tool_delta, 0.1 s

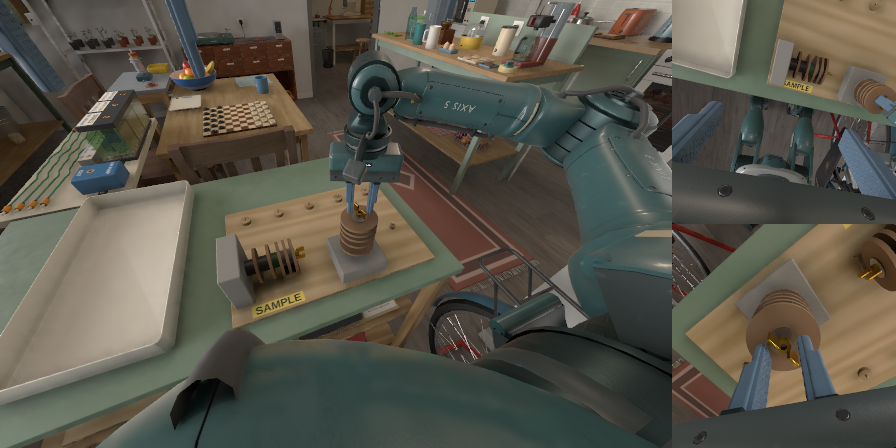R 46 299 332, 0 100 1, -100 0 4, 27. L -196 56 254, 0 100 0, 93 0 37, 110. Base. Head -22 46. Camera 480, 0 73 69, 100 0 0

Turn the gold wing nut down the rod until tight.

R500500500500500530473 L500500500 E500500
